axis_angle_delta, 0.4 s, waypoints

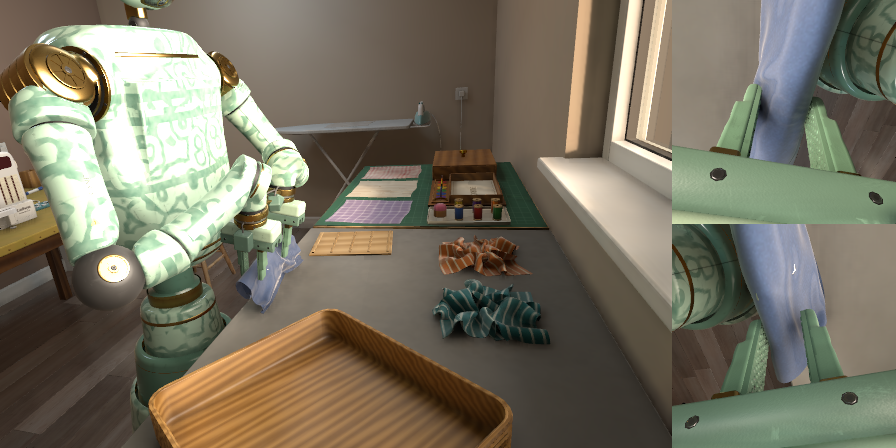R 252 -58 82, -18 15 -97, 98 1 -18, 27. L 252 57 83, -18 -9 -98, -98 -1 18, 35. Base. Camera 670 -792 454, -28 90 -33, 96 27 -8

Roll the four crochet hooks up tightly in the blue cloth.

right position: -1.8 -0.2 0.1; rotation: 0.01 0.52 -0.86 2.4
left position: -1.4 -0.2 0.1; rotation: 0.08 0.52 -0.85 2.2; gripper: 3.2
base: 0.0 0.0 0.0
